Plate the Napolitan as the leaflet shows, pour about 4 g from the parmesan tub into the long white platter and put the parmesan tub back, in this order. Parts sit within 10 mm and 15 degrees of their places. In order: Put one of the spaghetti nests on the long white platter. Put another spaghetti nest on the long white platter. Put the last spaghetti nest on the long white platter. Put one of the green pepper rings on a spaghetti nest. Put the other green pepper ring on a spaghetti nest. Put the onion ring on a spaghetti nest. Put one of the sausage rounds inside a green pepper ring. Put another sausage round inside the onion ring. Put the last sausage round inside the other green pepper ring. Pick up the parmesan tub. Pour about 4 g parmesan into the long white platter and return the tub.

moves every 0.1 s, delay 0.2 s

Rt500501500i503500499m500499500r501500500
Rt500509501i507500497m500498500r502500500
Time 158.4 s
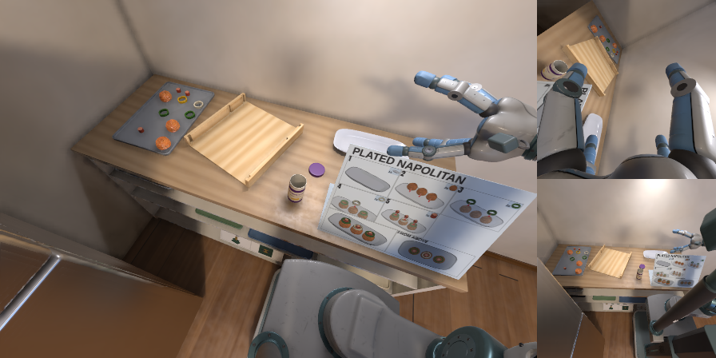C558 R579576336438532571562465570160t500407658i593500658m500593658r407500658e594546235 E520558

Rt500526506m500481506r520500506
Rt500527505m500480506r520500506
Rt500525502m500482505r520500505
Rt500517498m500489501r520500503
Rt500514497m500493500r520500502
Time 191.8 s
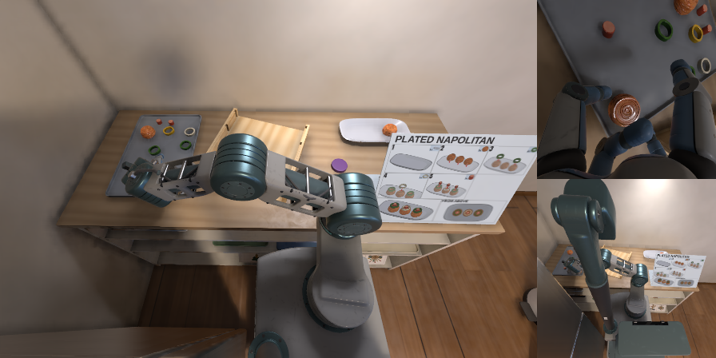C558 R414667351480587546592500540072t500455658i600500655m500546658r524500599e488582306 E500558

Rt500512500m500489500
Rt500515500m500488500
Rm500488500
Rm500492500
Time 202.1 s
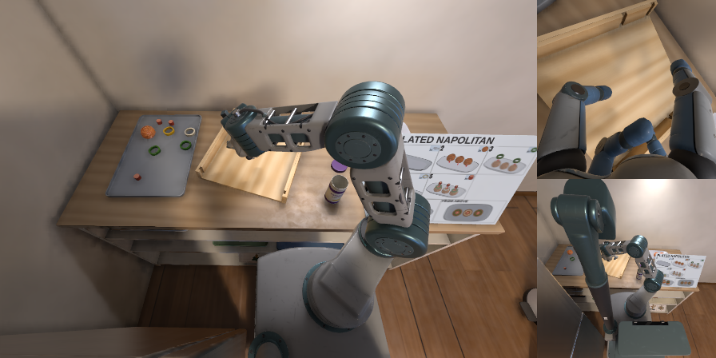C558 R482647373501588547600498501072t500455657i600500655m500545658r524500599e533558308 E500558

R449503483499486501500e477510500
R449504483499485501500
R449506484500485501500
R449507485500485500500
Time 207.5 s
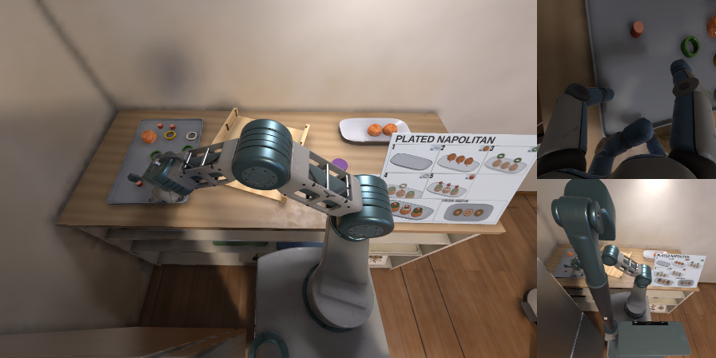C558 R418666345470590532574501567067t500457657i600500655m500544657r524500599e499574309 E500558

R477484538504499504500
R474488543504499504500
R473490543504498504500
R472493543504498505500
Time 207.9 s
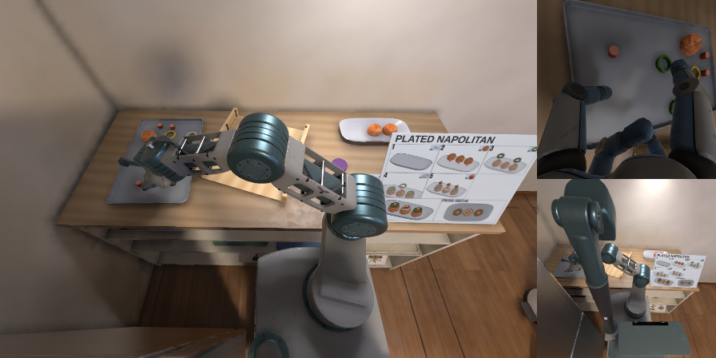C558 R409658358466587536573501568071t500455657i600500655m500545657r524500599e494576315 E500558

R472494544504499505500e481520520
R473495544505499505500e481521519
R473496544505499505500e480521519
R472497543505498505500
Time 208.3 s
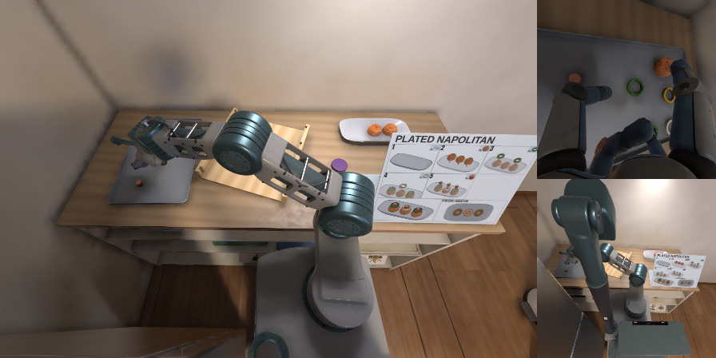C558 R397655377460582540572501570071t500455657i600500655m500545657r524500599e486585324 E500558

R472497543505498505500
R473499542505499505500
R476500539504499505500
R481504530504499504500
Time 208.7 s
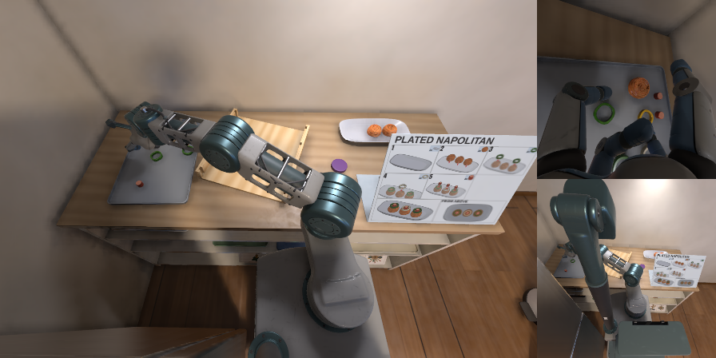C558 R385654396454577544570500571071t500455657i600500655m500545657r524500599e475595332 E500558

R487506521503499504500
R492505512502499503500
R496502507
R498501502501500501500
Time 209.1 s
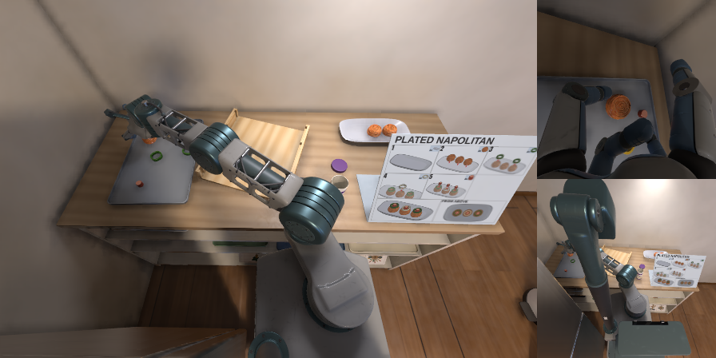C558 R378656408450573547569501572071t500455657i600500655m500545657r524500599e469603336 E500558

hold
hold
hold
hold
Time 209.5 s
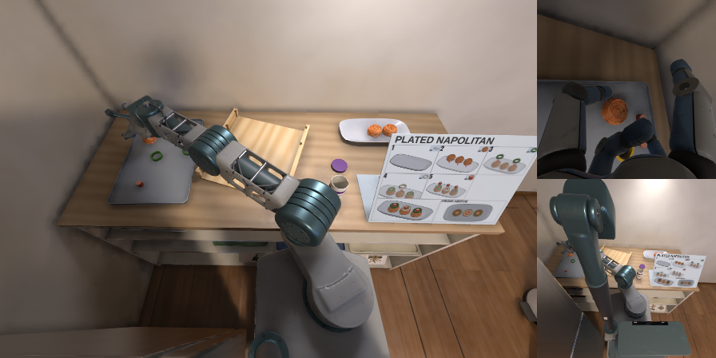C558 R377656409449572547569501572071t500455657i600500655m500545657r524500599e468603336 E500558

hold
R500514500
R499527500501500499500
R499528500
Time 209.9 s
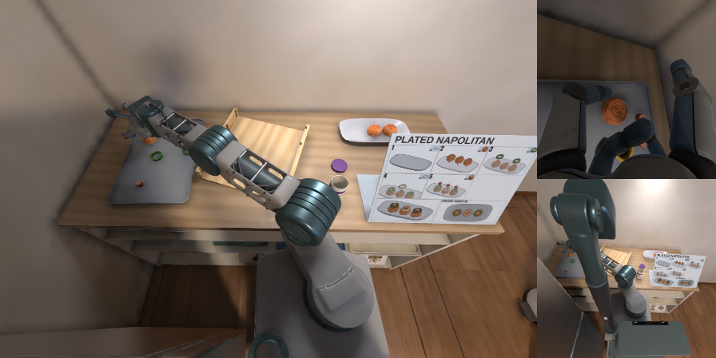C558 R377658409449572547569501572071t500455657i600500655m500545657r524500599e468604336 E500558

R500519500
R501509501
R500503500
hold
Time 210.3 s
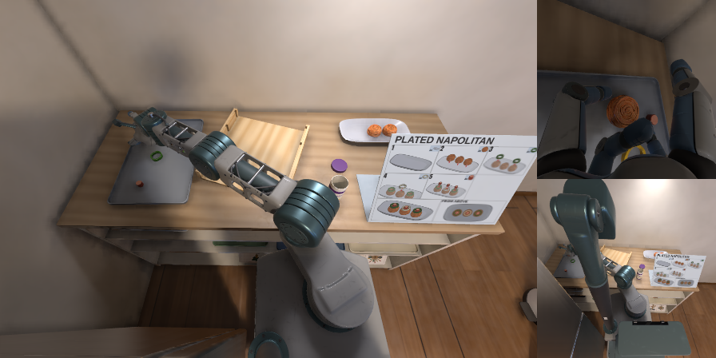C558 R377667409450572548569500572071t500455657i600500655m500545657r524500599e467609335 E500558

hold
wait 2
Rt500514500m500489501
hold
Rt500512500m500489500
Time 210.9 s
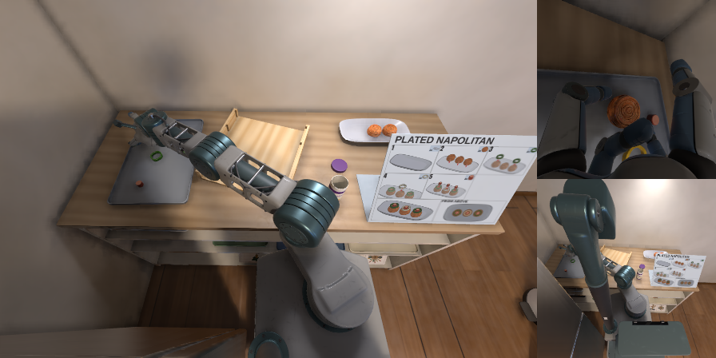C558 R377667409450572548569500573071t500455657i600500655m500545658r524500599e467609336 E500558

Rt500506500m500492500
Rt500507499m500487498
Rt500509498m500484496
Rt500511497m500482494
Rt500512496m500482494
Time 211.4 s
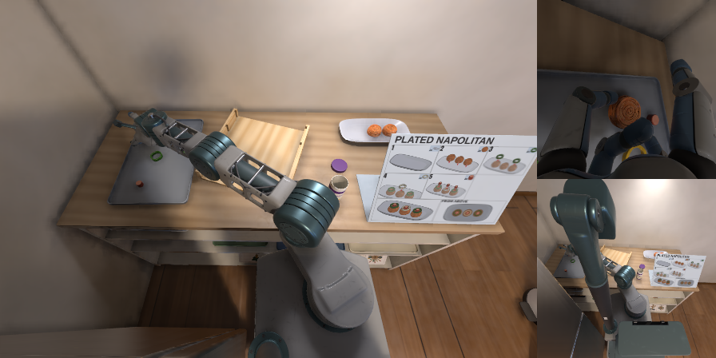C558 R377667409450572548569500573048t500468658i600500655m500535659r524500599e467609336 E500558

Rt500513495m500482494
Rt500514494
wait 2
R510490500500504500500e509493499
R522480501500509500500e515482498
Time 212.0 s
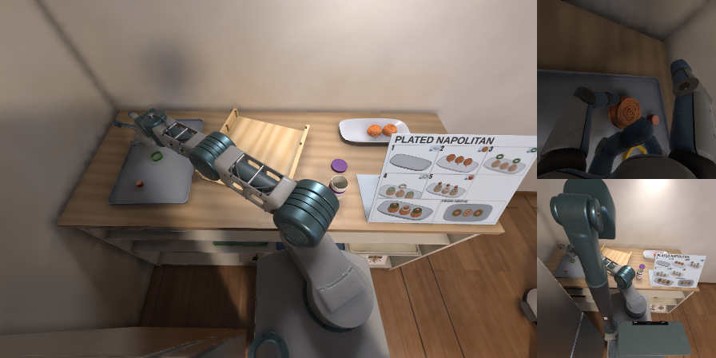C558 R377667409450572548569500573046t500470657i600500655m500536659r524500599e467609336 E500558

R537478502500512500500
R545483500500514500500
R551487501500514500500
R552488501500514500500
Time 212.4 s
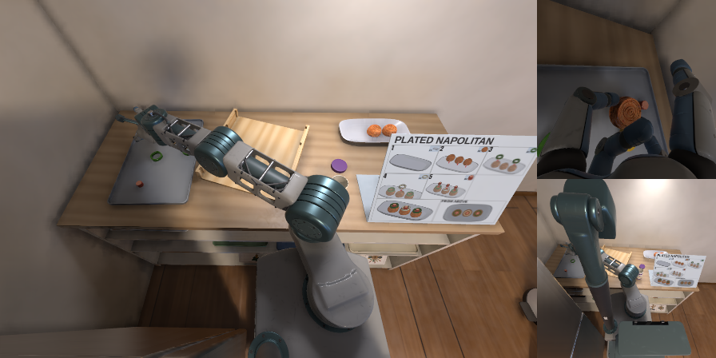C558 R389661409457572554578500563046t500471657i600500655m500536660r524500599e477599334 E500558

R552489502499514499500
R552490501499514499500
R553491502500514499500
R553492502500514499500
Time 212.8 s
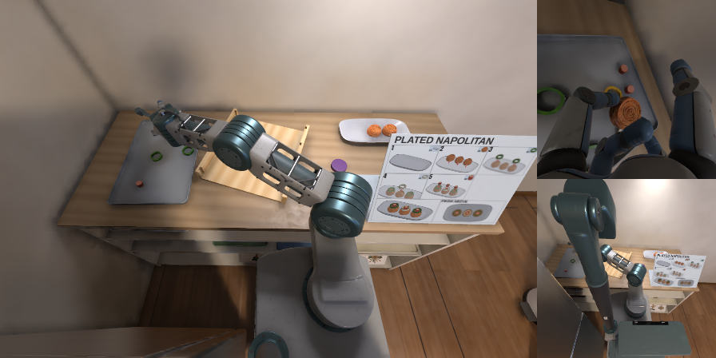C558 R411655410468572562589500545046t500471657i600500655m500536660r524500599e490589331 E500558

R552492502500515499500
R553493503500515500500e523490494
R553494503499515500500
R554494503499516499500
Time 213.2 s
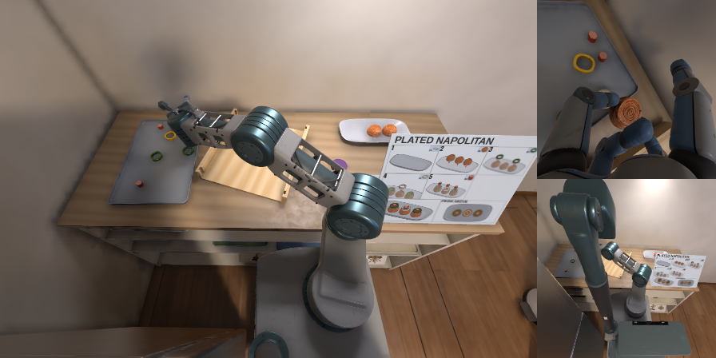C558 R434652411482571568597500526046t500471657i600500655m500536660r524500599e501583328 E500558

R552495502500516499500
R552496502500516499500
R553496503500516500500
R552497503500515500500
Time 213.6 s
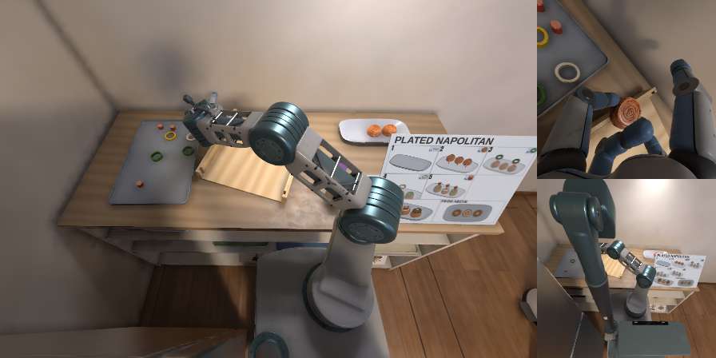C558 R457650412498571570600500503046t500471657i600500655m500536660r524500599e510578326 E500558

R553498503499515499500
R553498503499515499500
R552499503500514499500
R552499503500513500500
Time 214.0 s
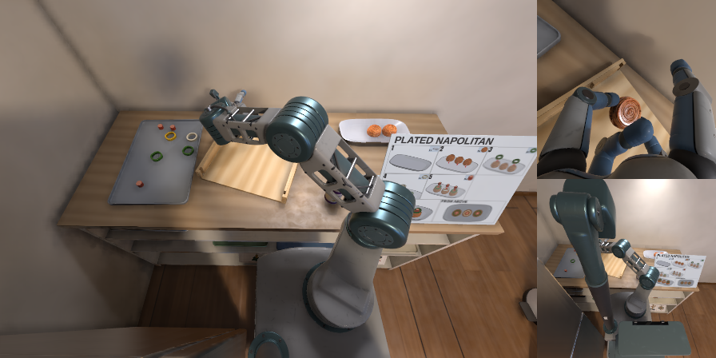C558 R481649413513572568598500480046t500471657i600500655m500536660r524500599e518575325 E500558

R552500503500512500500
R554501504500511499500e521499501
R553502503500510499500
R552503502499510500500
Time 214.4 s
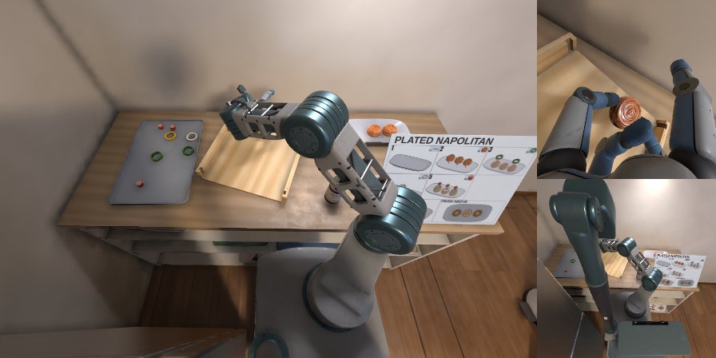C558 R504648414526572565593500462046t500471657i600500655m500536660r524500599e527573325 E500558

R552503503499509500500
R553503503500508500500
R554504502500507500500
R553504502500506500500
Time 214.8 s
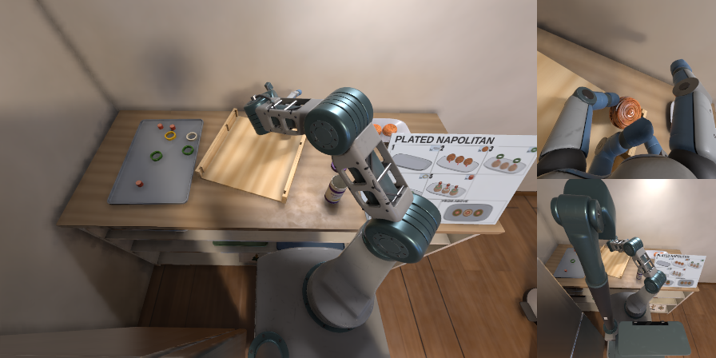C558 R527649415535572560586500450046t500471657i600500655m500536660r524500599e537570326 E500558

R552505503500505500500
R552505503500505500500
R553505502500505500500
R553506502500504500500
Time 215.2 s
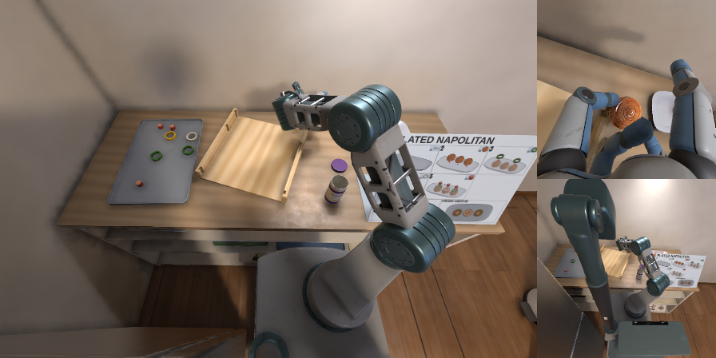C558 R551651416540572557582500442046t500471657i600500655m500536660r524500599e548569326 E500558

R553506502500504500500e527503499
R552506502500504500500e527506499
R551507502500504500500e524505502
R548507502500505500500
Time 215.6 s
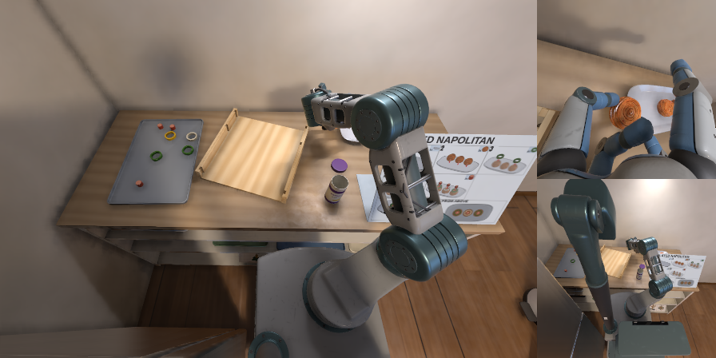C558 R574654417544572554578500437046t500471657i600500655m500536660r524500599e559570326 E500558

R538507502500504500500
R528505501500504500500
R516503500501503500500
R508503500
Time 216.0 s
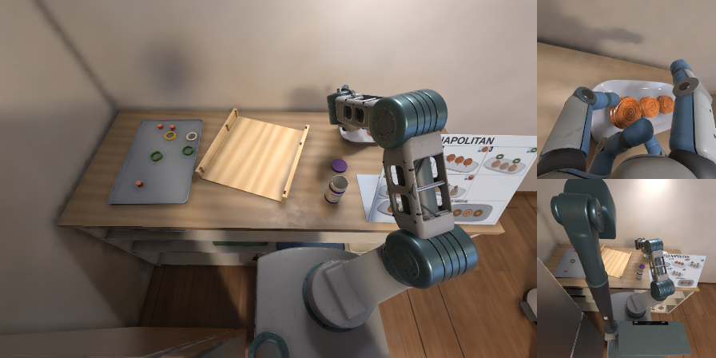C558 R593657418547572551573500432046t500471657i600500655m500536660r524500599e566572328 E500558

R503501500500501500500
R502500500
hold
hold
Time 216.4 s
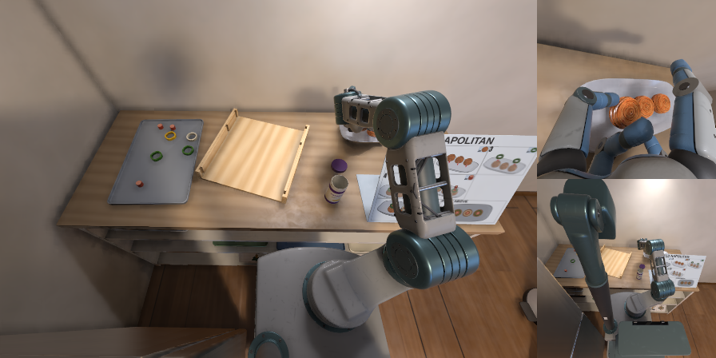C558 R596658418548572550572500430046t500471657i600500655m500536660r524500599e567572328 E500558

R499511500
R498521500
R499522501
R500515500
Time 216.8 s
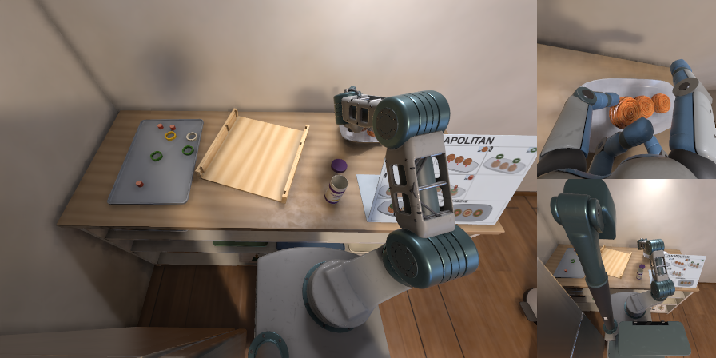C558 R596662418549572550572500430046t500471657i600500655m500536660r524500599e567575330 E500558

R500508499
R500502500500499500500
hold
R500500500
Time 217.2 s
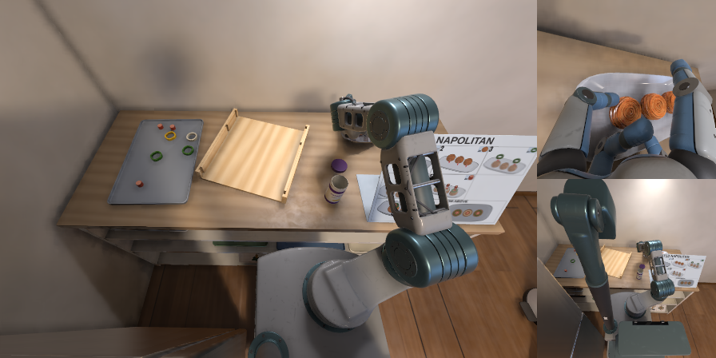C558 R596667418549572550572500430046t500471657i600500655m500536660r524500599e566577332 E500558

Rt500489500m500501500
Rt500482500m500501500
Rt500483499m500501500
Rm500501500
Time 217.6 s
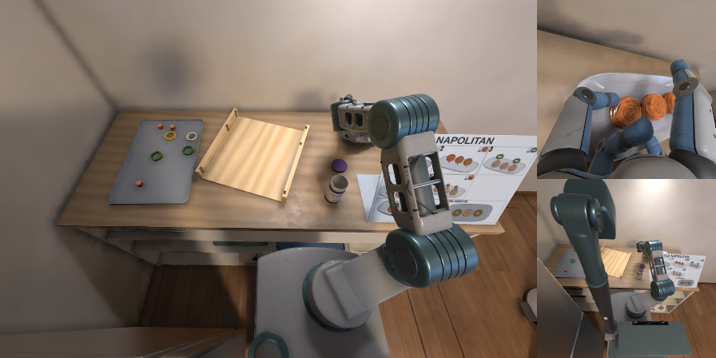C558 R596667418548572550572500431051t500466657i600500655m500536660r524500599e566577332 E500558

Rt500503500m500499500
Rt500508501m500499500
Rt500508501
Rt500505500
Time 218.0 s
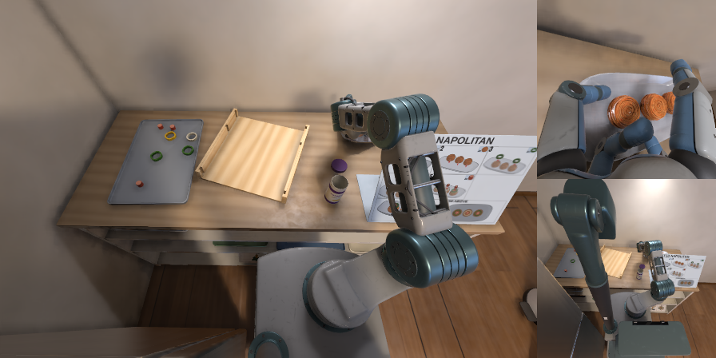C558 R596667418548572550572500431062t500456656i600500655m500536660r524500599e566577332 E500558

hold
Rt500501500
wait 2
R490489498500496500500
R479479496499492500500
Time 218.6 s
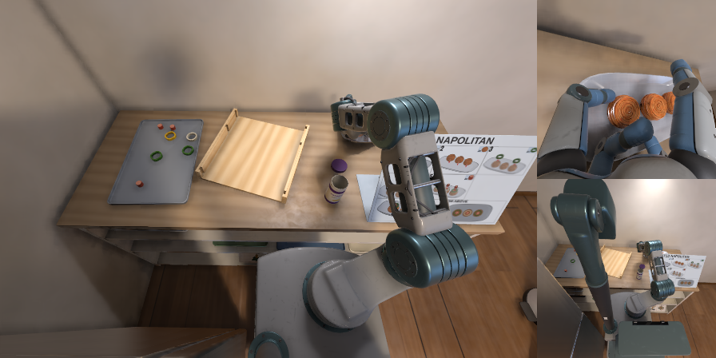C558 R596667418548572550572500431055t500462657i600500655m500536660r524500599e566577332 E500558

R465478494498490500500
R455485493497489500500m500501500
R450488492497488500500m500502499e485490486
R449488491498488500500t500499501e486492485
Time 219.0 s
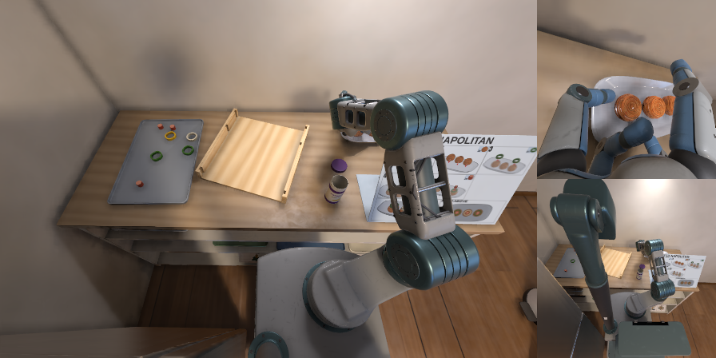C558 R584660416542573554580499440055t500462657i600500655m500536660r524500599e563570325 E500558

R449489491498489500500t500499500m500502498
R448491492498489500500
R448492492498489500500
R449491491497490500500
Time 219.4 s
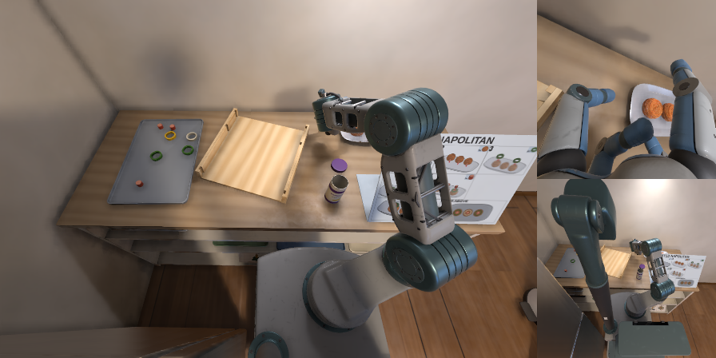C558 R562655413532574559589497455057t500462657i600500655m500538658r524500599e557566320 E500558

R448492491497490500500
R448493492498489500500
R448493492498489500500
R448494491498489500500
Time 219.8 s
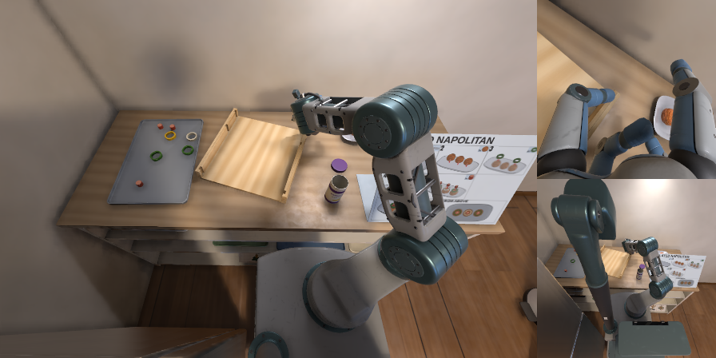C558 R539651409523576560595495470058t500461657i600500655m500538658r524500599e550563317 E500558

R448495492498488500500
R448496492498488500500e484504498
R448497491498489500500
R448497491498489500500
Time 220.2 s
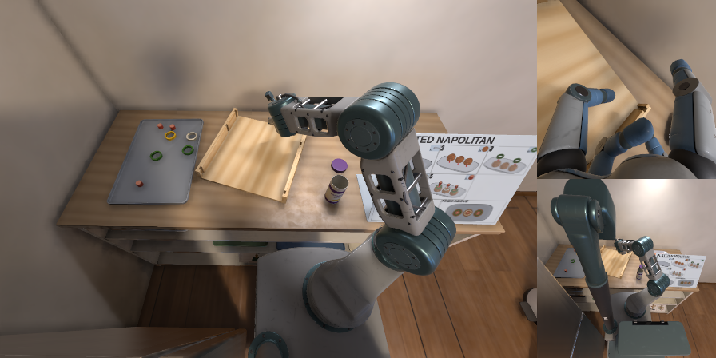C558 R516648405512578561599494487058t500461657i600500655m500539658r524500599e542563316 E500558

R447498492498488500500
R448499492497488500500
R448499492498488500500
R448499492498488500500
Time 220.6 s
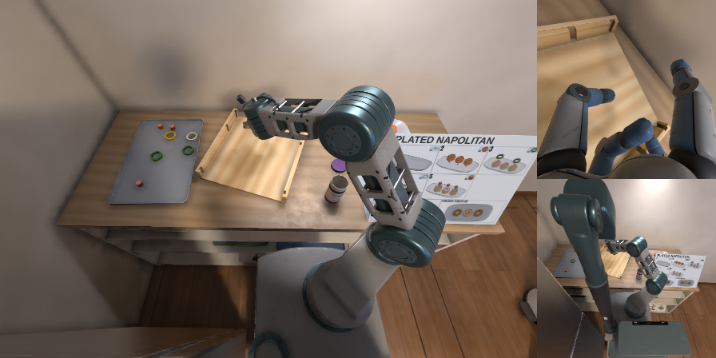C558 R493648401502580560600494505058t500461657i600500655m500539658r524500599e534565318 E500558

R447500491498489500500
R448501491498489500500
R448501492498489501500
R448502492498489501500e474514506
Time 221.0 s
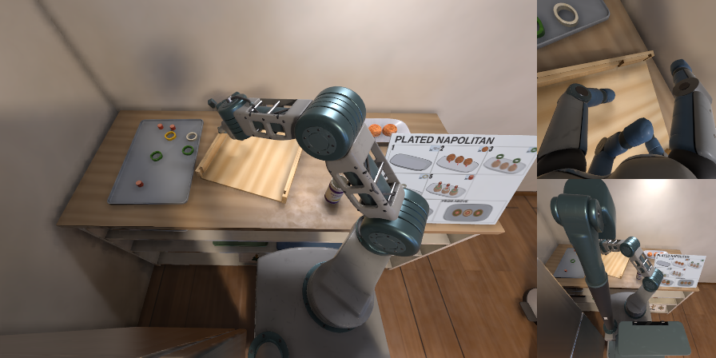C558 R469648398492582557597494522058t500461657i600500655m500539658r524500599e523568320 E500558

R448502492498488500500
R448503492498488500500
R447503492498489501500
R447503492499489501500
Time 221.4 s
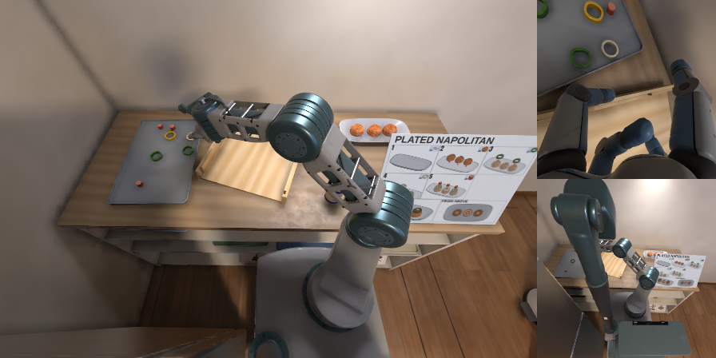C558 R446649394483584551592495539058t500461657i600500655m500539658r524500599e511573323 E500558

R448503492499489501500
R448504491498489500500
R448505492498488500500
R448505492498488501500
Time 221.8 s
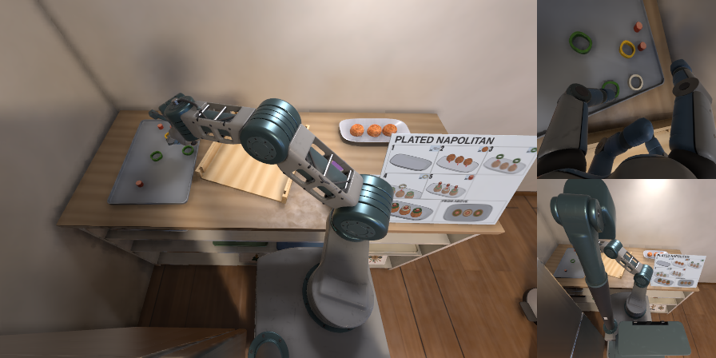C558 R423650391475585546585496553058t500461657i600500655m500539658r524500599e497579326 E500558

R450506492498488501500
R452506493498488501500
R462507495499490501500e476519504
R475507497499492501500e485516504
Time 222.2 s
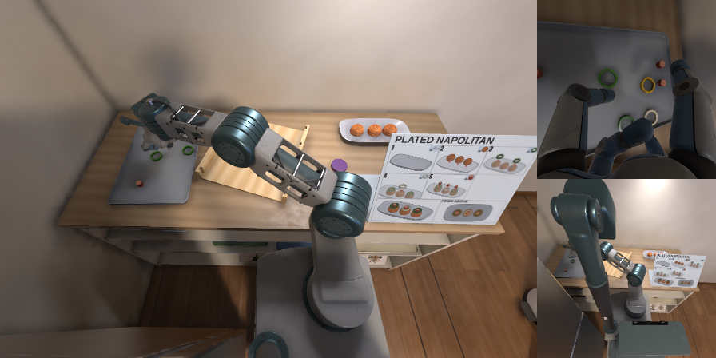C558 R400653387468587537574498568058t500461657i600500655m500539658r524500599e481587329 E500558

R487505498499494501500
R493503499
R497501500500499501500
hold
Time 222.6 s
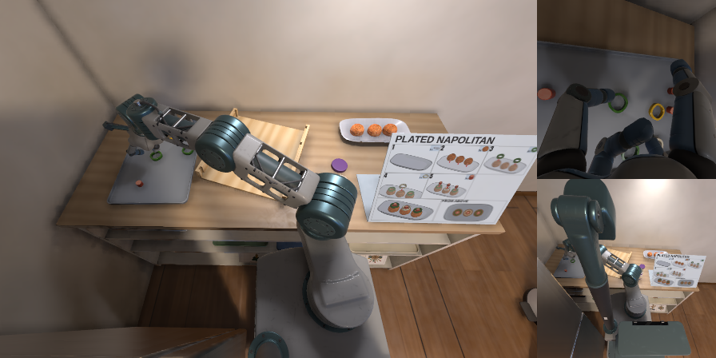C558 R390655385464588532566500575058t500461657i600500655m500539658r524500599e476591330 E500558

R500500501500499500500
R500500500
hold
hold
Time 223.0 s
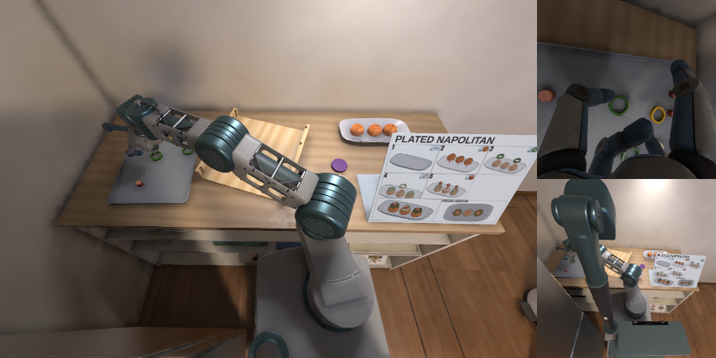C558 R390656385464588532565500576058t500461657i600500655m500539658r524500599e476591330 E500558

R501511501
R501522502500501501500
R501525502
R501521501
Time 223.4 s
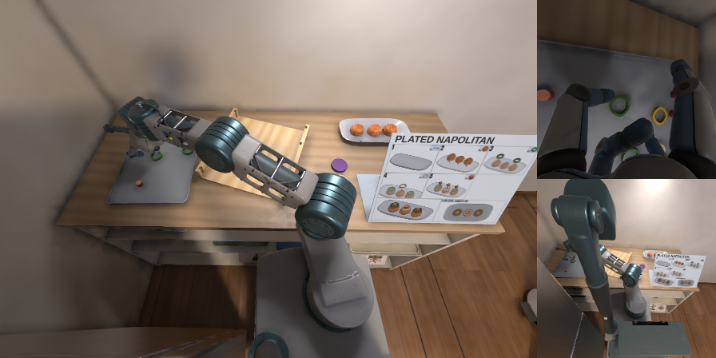C558 R390660385463587532565500576058t500461657i600500655m500539658r524500599e476593330 E500558

R500517500
R500512500
R500506500
hold
